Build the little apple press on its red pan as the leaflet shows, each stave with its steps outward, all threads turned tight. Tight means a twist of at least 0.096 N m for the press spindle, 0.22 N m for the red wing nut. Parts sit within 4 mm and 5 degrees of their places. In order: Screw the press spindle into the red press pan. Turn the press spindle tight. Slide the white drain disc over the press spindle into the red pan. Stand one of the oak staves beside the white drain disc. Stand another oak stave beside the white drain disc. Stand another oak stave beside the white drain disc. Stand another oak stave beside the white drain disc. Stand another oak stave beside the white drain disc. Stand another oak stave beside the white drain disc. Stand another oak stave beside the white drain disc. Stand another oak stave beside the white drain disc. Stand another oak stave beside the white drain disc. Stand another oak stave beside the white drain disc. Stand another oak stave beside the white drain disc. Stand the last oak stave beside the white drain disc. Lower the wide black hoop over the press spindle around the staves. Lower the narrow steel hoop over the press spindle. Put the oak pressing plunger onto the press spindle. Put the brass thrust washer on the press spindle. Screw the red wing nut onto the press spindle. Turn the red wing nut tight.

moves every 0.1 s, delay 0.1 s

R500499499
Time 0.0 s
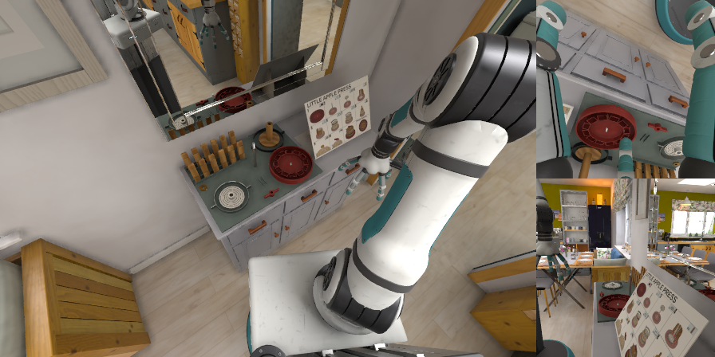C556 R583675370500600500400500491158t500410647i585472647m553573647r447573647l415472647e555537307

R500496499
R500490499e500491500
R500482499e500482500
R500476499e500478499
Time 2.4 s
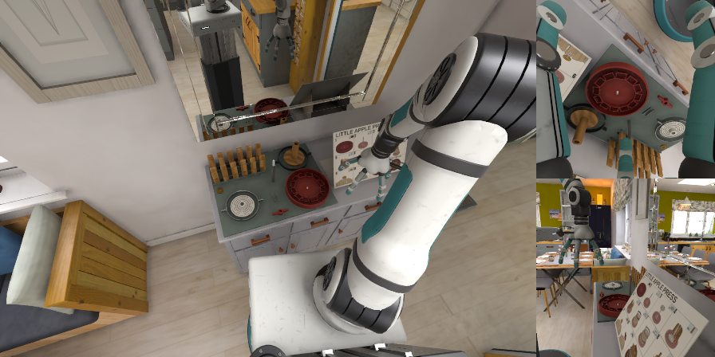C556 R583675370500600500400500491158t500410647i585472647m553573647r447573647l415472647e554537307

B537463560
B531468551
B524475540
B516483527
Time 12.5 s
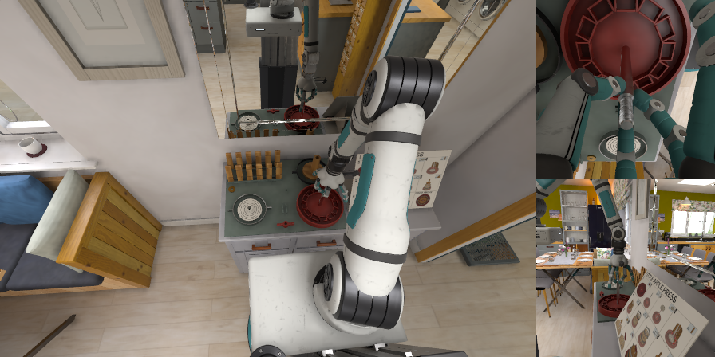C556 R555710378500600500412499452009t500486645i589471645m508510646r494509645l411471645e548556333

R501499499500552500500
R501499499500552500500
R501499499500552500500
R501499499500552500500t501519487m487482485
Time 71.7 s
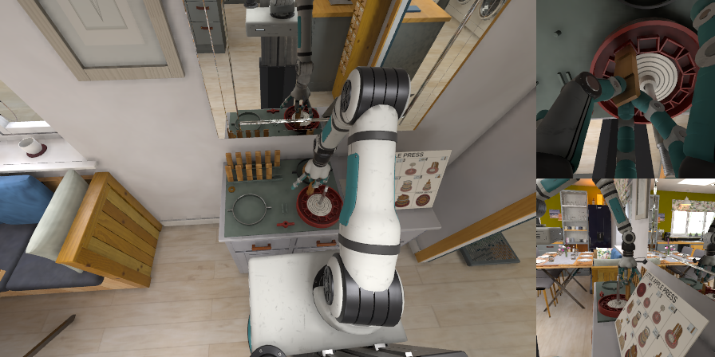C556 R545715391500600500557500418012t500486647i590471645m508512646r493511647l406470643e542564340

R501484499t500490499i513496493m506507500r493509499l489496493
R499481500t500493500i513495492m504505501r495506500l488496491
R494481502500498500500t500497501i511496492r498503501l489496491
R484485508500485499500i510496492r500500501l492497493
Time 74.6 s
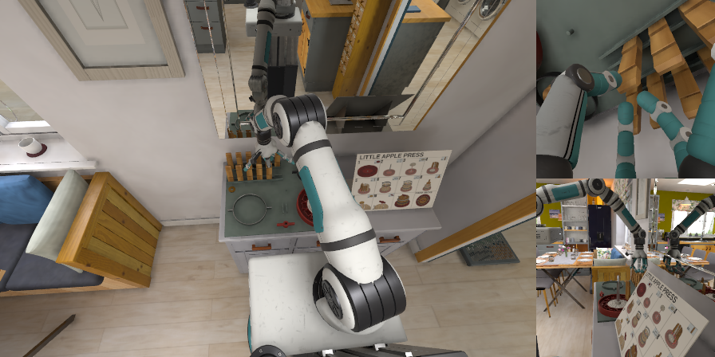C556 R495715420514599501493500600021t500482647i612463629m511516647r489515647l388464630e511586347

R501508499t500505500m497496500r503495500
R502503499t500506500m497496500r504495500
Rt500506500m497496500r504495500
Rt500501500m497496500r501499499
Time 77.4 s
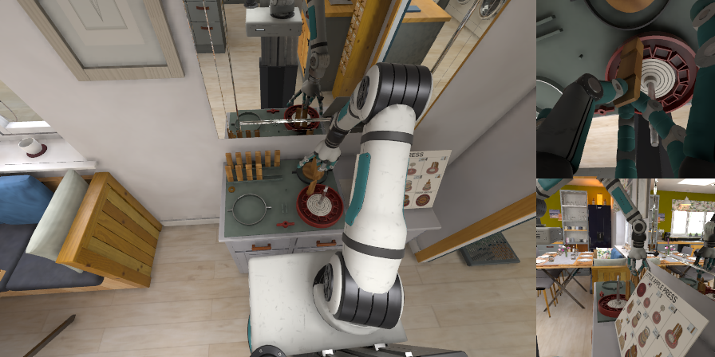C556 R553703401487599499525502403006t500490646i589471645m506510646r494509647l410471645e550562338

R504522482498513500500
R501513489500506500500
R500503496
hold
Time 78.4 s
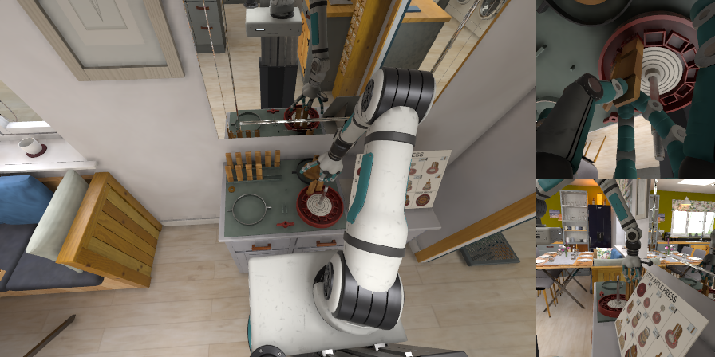C556 R554710395486599499508500400005t500490646i589471645m506509646r494509647l411471645e551564339

hold
R499499498
R497499497500499500500
R497500498
hold
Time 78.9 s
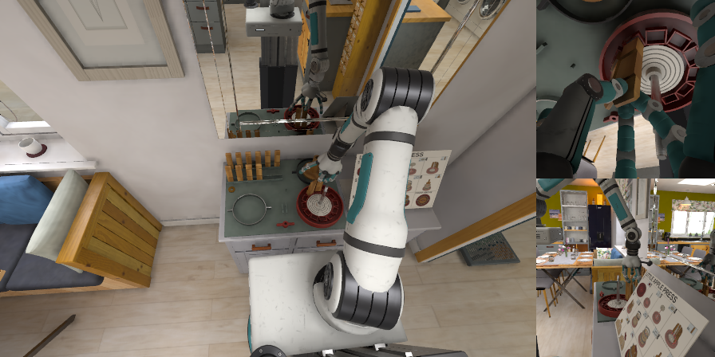C556 R553710395486599499509500400005t500490646i589471645m506509646r494509647l411471645e551564339

R500501499
R500502499
R500504499
R500506499
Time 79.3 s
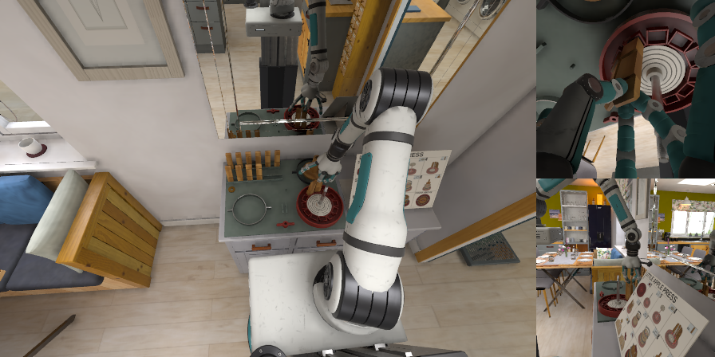C556 R553712395486599499509500400005t500490646i589471645m506509646r494509647l411471645e551565340

R501510499
R501511499
R501507499
hold
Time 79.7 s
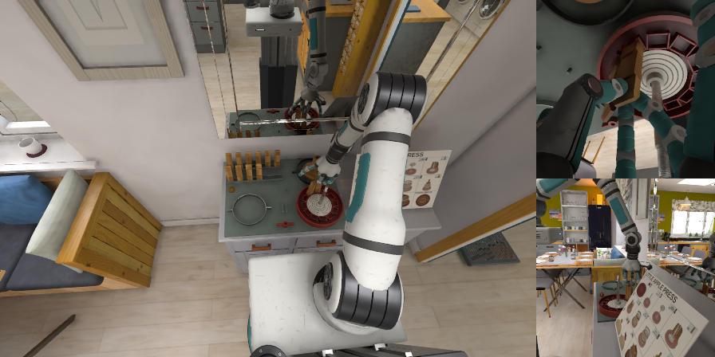C556 R553716395486599499509500400005t500490646i589471645m506509646r494509647l411471645e551568341

R500500498
hold
Rt500521486m491483488r510482487
Rt500508496m497494496r503493496
R500499499t500499500m500501500r499500500
hold
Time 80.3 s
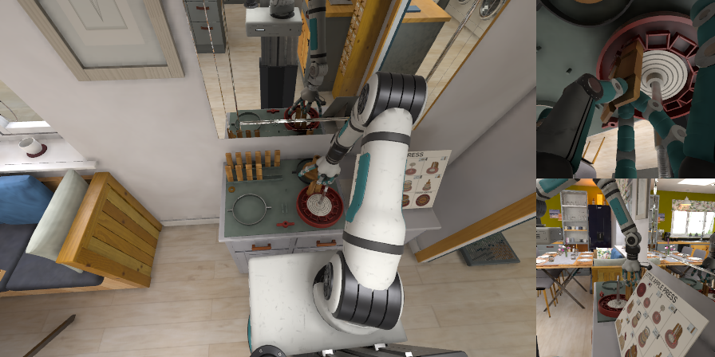C556 R553716395486599499509500400007t500489647i589471645m507510646r494510647l411471645e551568341

R500498498t500500499m500500499r500500499
Rt500500499m501500499r500500499
R500496499t500498499m502502499r499502499
R500490499t500494499i508497496m504505500r495506499l492497496
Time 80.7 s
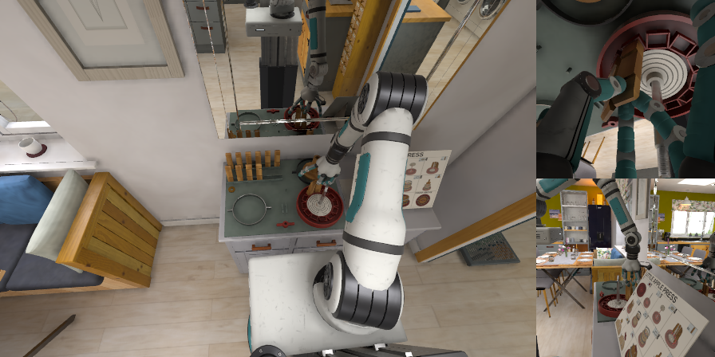C556 R553715395486599499509500400011t500487647i589471645m508511646r493511647l411471645e551567341

R500484499t500490500i513495492m505507501r493509500l487495492
R498481500t500493500i513495492m504505501r495506500l487495492
R494481502501497500500t500497501i512496491r498503501l487496491
R485486504503480500500i509497493l491497493
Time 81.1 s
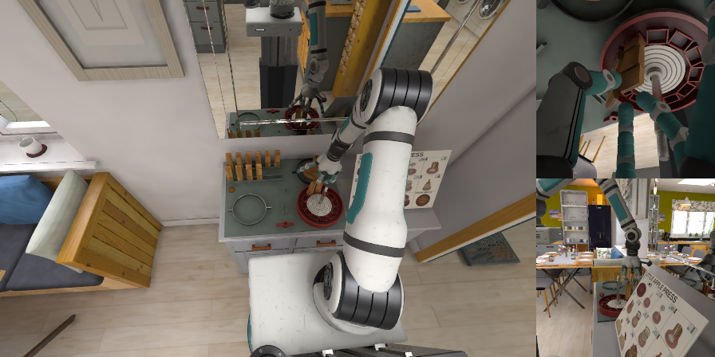C556 R552708395486599499509501400028t500478646i601467638m512517646r487518646l398467638e550562338

R477493506505463500500i507498495l492497494
R476497507506455500500r500499500l494498495
R479499506506453499500i503499498
R481499506506453499500i503499498
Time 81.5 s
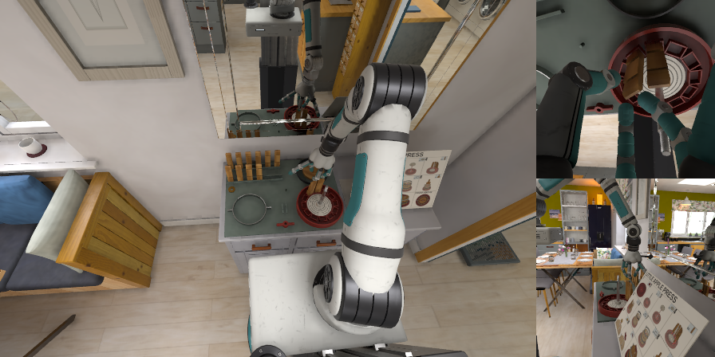C556 R543706398487599499561507421028t500478647i610464631m513518646r487518647l388463630e544562338

R482500505506453500500
R484500505506453500500
R485501504505453500500
R485501504505453499500
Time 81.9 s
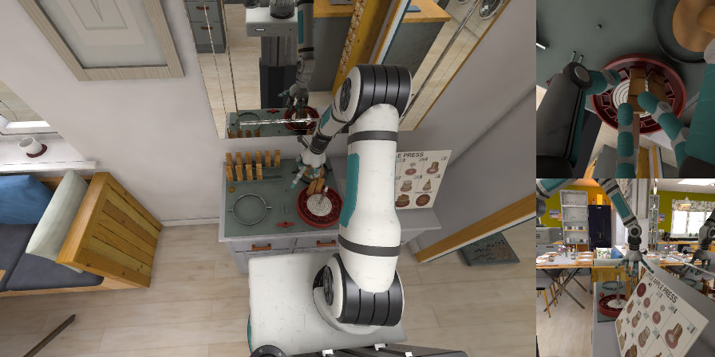C556 R535706401489599499598511482028t500478647i612464630m513518646r487518647l387463629e539563339

R485501504505453499500
R486500504505453500500
R486500504505453500500
R487500504505453500500
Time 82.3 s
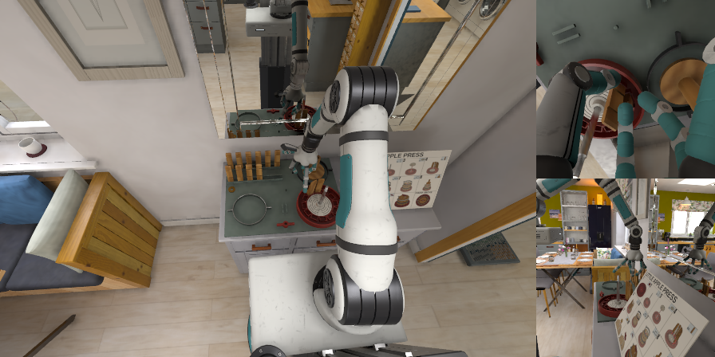C556 R529707403491600499585508552028t500478647i611464630m513518646r487518647l387463629e535564340

R487500504504452500500
R487500503504452499500
R487501503504453499500
R487500503504453500500
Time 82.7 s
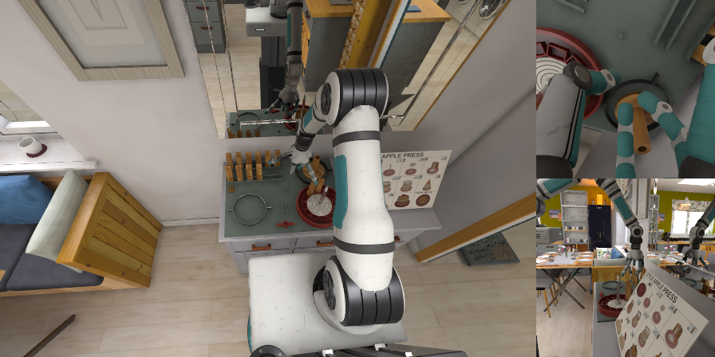C556 R522707405492600499528503596028t500478647i611464630m513518646r487518647l387463629e531566341

R487500504504453500500
R487500504503453499500
R487500503503453499500
R487500503503452499500
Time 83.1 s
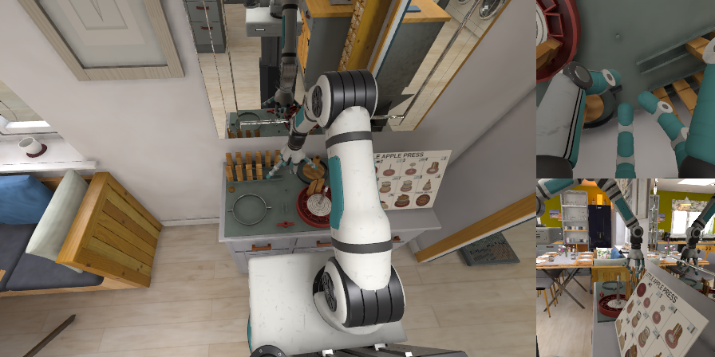C556 R516708407494600499457498590028t500478647i611464631m513518646r487518647l387463629e528567342

R487501503503452499500
R487500504503453500500
R487500504503453500500
R487500504502453499500
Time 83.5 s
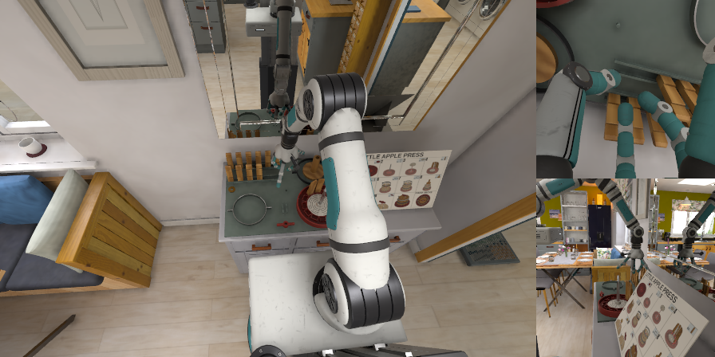C556 R510708409495600500408496538028t500478647i611464631m513518646r487518647l387463629e524569343

R486500504502453499500
R485501504502452499500
R485500504502452499500
R485500504502453499500
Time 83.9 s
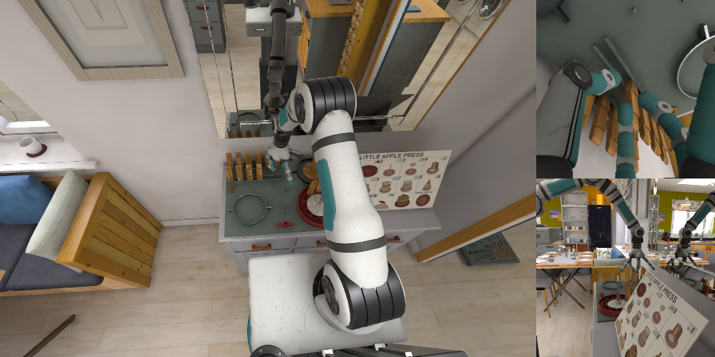C556 R503709411497600500406497466028t500478647i611464631m513518646r487518647l387463629e520572343

R484501505501453500500
R483501505501453500500
R481500506501453499500
R479501506501452499500
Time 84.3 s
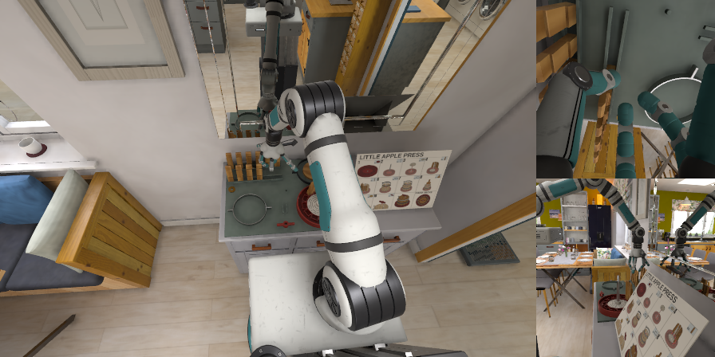C556 R496710414499600500452499412028t500478647i611464631m513518646r487518647l387463629e515576344

R476501507501455499500
R476501507501470500500
R477501506500486500500
R487500504500495500500
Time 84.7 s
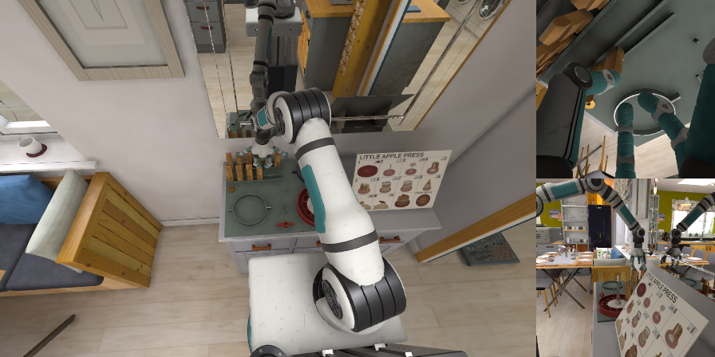C556 R485711417500600500505500400028t500478647i611464631m513518646r487518647l387463629e510581345

R496499501
hold
hold
hold
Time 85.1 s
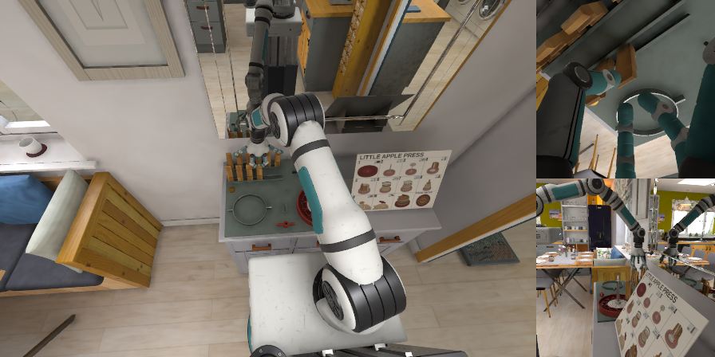C556 R482711418500600500508500400028t500478647i611464631m513518646r487518647l387463629e509582345

hold
hold
R502499499
hold
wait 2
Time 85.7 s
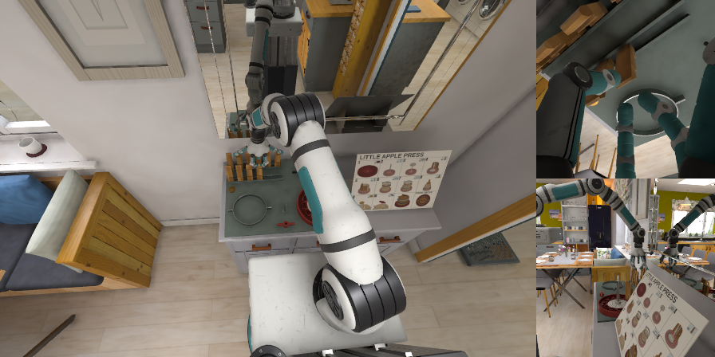C556 R483711418500600500508500400028t500478647i611464631m513518646r487518647l387463629e509582345

R500507500500501500500t500504500m498497500r502497500
R500515501500502500500t500506500m497496500r503496500
R500517500t500506500r503496500
R501513500t500506500m497496500r503496500
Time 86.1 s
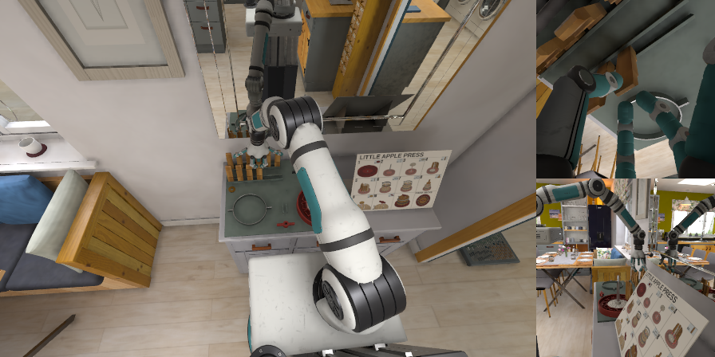C556 R482716419500600500506500400019t500483647i611464631m511515647r489515647l387463629e509586346

R501507499t500506500m497496500r503496500
R501503499t500506500m497496500r503495500
Rt500506500m497496500r504495500
Rt500502499m499499499r501498499
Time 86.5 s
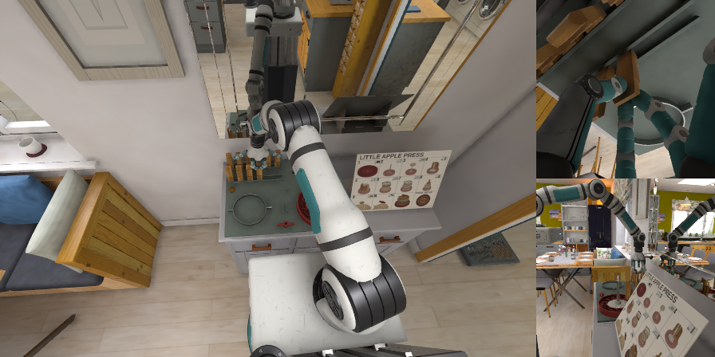C556 R482719419500600500506500400010t500489648i611464631m508512647r492511648l387463629e509588347

Rt500513492i499500500m494491494r506491493l503501502
Rt500523483i497501503m489483487r512483486l505502505
R502497499t500529477i495502505m486478482r515478481l506502505
R502485499t500527478i494502505l506502505
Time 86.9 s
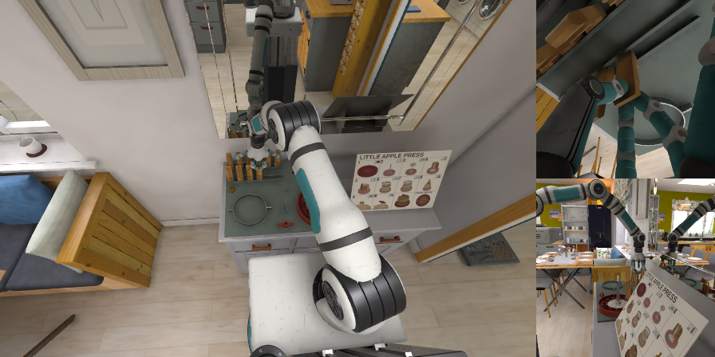C556 R482719419500600500506500400007t500491646i607465634m506511646r494511646l391465633e509588347

R503472498500502500500t500527479i494502504r514478482l506502505
R511467496500509500500i495502504l506502505
R521470495500518500500i496501503l506502504
R534477493500530501500i495502503r513477482l505502504
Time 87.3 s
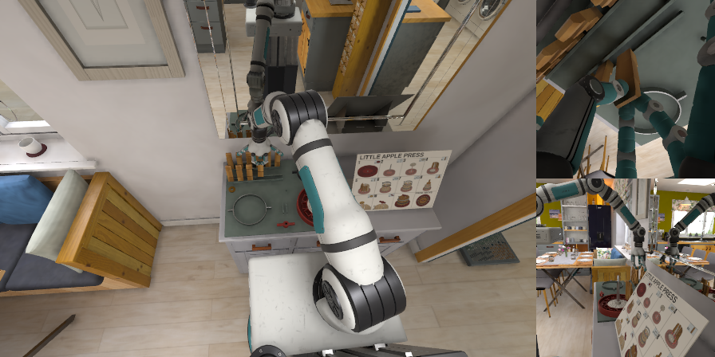C556 R487706418500600500492500400006t500491646i602467639m506511646r494511646l399467639e512577344

R543485491500540501500i498500501l504501502
R545491491499545500500i499500500l504501502
R542494491499547499500i497501502l502500501
R539496491500547499500m487478483l504501502
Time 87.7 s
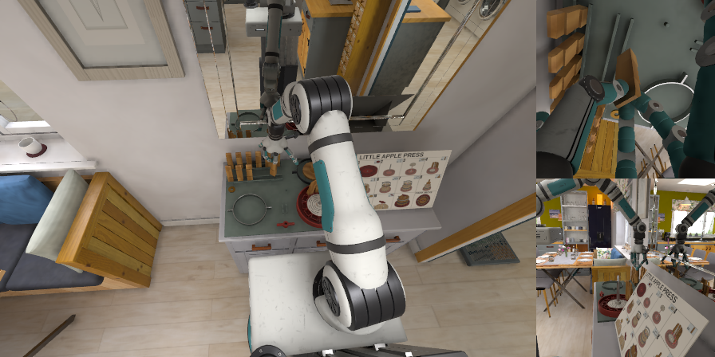C556 R505702414500600500432500427006t500491646i598468641m506511646r494511646l404468642e521569342

R538497492500547500500
R537496493500547500500
R536496492500548500500l503501502
R535496492500548500500
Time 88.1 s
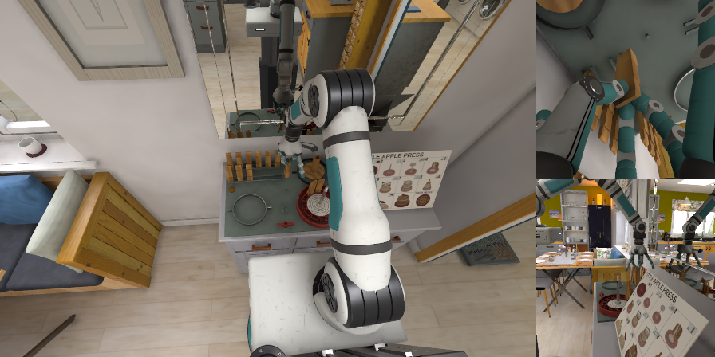C556 R521701411500600501400500491006t500491646i595469643m506511646r494510646l407469644e529564340

R535497492499547500500
R535497493499547500500
R535497492500547500500m488477483r512477482l499500499
R536496492500547499500
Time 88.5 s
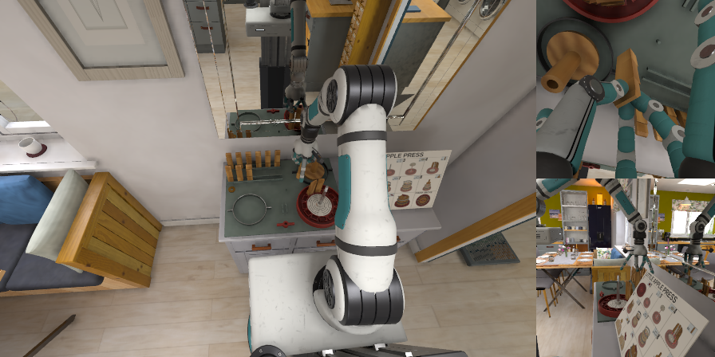C556 R536700408499600500420499560006t500491646i595469643m506510646r494510646l409470645e537562339

R537496492500547499500
R538496492500548500500l502501501
R539497491500547500500
R541500488500546500500
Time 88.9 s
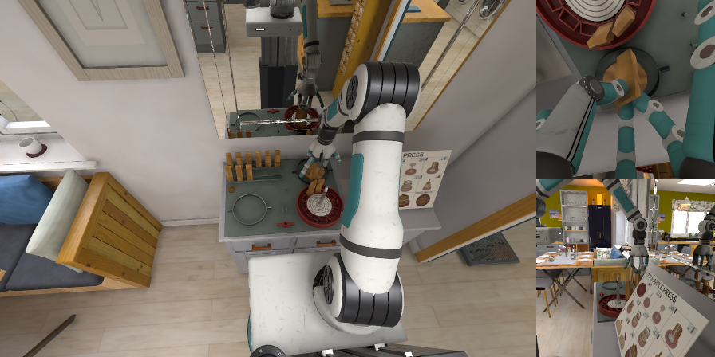C556 R553699405500600500480500598006t500491646i595469643m506510646r494510646l409471645e545560337

R540504485500544500500
R528511483500536500500
R513519482500527500500
R501522483500517499500
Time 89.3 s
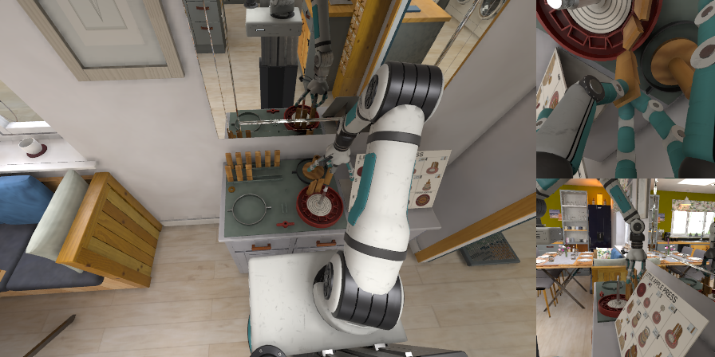C556 R565704398499600500535500594006t500491646i595469643m506510646r494510646l410471645e552561337

R496521484500509499500
R496512491500504500500
R499504496t500526480m489477482r512476482l501500500
hold
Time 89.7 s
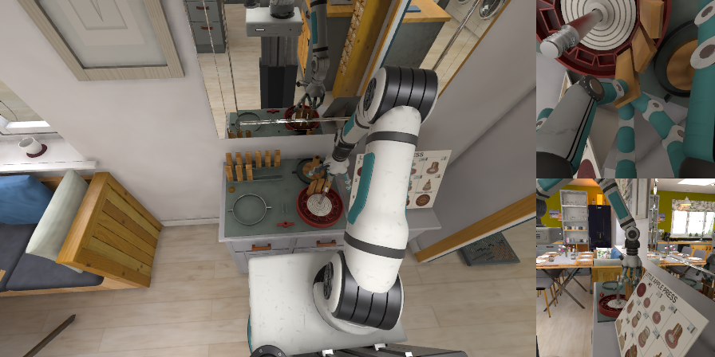C556 R564710394500600500543500590006t500491646i595469643m506510646r494510646l410471645e552563338

hold
R500499498
R499500497500499500500
R500501498
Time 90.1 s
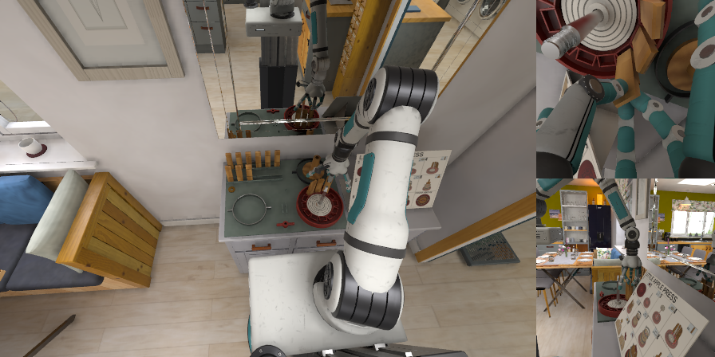C556 R563710394500600500542500591006t500491646i595469643m506510646r494510646l411471645e552563338

R500502499
R500504499
R500506499
R501509499
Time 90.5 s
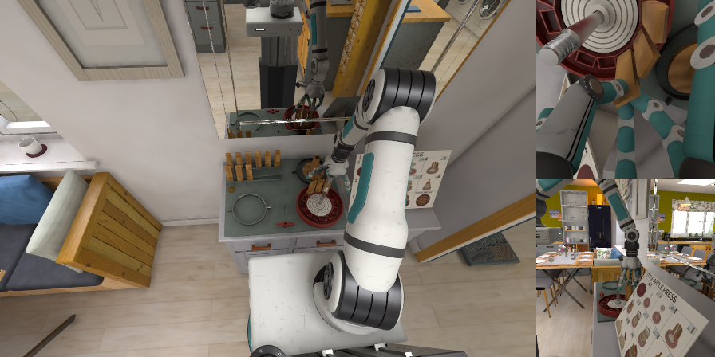C556 R563713394500600500542500591006t500491646i595469643m506510646r494510646l411471645e552564339

R501511499m489477482r511476482
R500507499
hold
hold
